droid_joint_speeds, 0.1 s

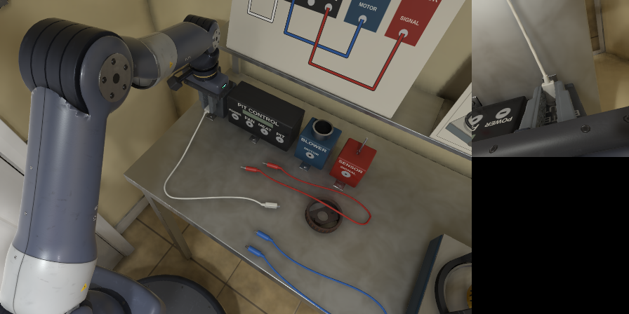R joints 3 53 59 0 67 13, 636 -27 50, 1 0 -100, 28 96 0, 16. Torso joints 493. Base. Camera 126 -274 671, 51 17 -84, 31 -95 -1

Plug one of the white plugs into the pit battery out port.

[0.00, 0.00, 0.00, 0.00, 0.00, 0.00, 0.93, 0.000, 0.000, 0.000, 0.00]
